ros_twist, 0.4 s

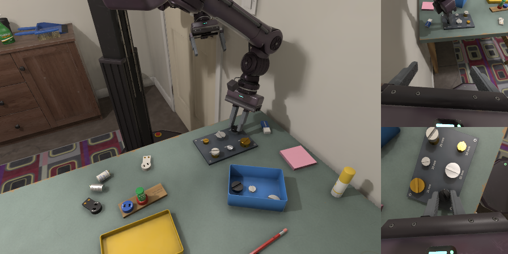R 477 -286 39, -17 -32 -93, -89 46 0, 24. L 327 13 175, 38 -65 -66, -88 -47 -4, 110. Camera 512 -910 548, -23 73 -64, 96 26 -5

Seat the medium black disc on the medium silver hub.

right_twist: {linear: {x: 0.000, y: 0.004, z: -0.004}, angular: {x: 0.00, y: 0.00, z: 0.00}}
right_gripper: {position: 0.000}
left_twist: {linear: {x: 0.000, y: -0.001, z: 0.000}, angular: {x: 0.00, y: 0.00, z: 0.00}}
left_gripper: {position: 0.110}
